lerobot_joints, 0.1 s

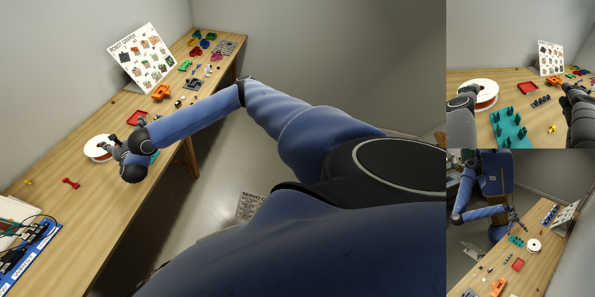R joints 67 21 -93 124 -44 -104 -145, 722 92 1019, 97 5 -26, 9 -98 16, 152, tips 0 -92 177, 15 90 178, -15 90 178. Torso joints 751. Base. Camera 120 -40 1555, 50 -29 -82, -50 -87 0
{"j1.pos": 66.6, "j2.pos": 21.4, "j3.pos": -92.8, "j4.pos": 123.8, "j5.pos": -44.4, "j6.pos": -104.2, "j7.pos": -144.8, "grip.pos": 100, "thumb_x.pos": 0.0, "thumb_y.pos": -92.2, "thumb_z.pos": 176.7, "index_x.pos": 15.2, "index_y.pos": 90.3, "index_z.pos": 178.0, "middle_x.pos": -15.2, "middle_y.pos": 90.1, "middle_z.pos": 177.9, "t1.pos": 750.5, "forward.pos": 0.0, "left.pos": 0.0, "turn_left.pos": 0.0}

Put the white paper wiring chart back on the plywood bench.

{"j1.pos": 66.7, "j2.pos": 21.3, "j3.pos": -92.8, "j4.pos": 123.8, "j5.pos": -44.4, "j6.pos": -104.3, "j7.pos": -144.8, "grip.pos": 100, "thumb_x.pos": 0.0, "thumb_y.pos": -92.1, "thumb_z.pos": 176.8, "index_x.pos": 15.2, "index_y.pos": 90.2, "index_z.pos": 178.3, "middle_x.pos": -15.2, "middle_y.pos": 90.3, "middle_z.pos": 178.2, "t1.pos": 750.6, "forward.pos": 15.5, "left.pos": -2.5, "turn_left.pos": -7.3}
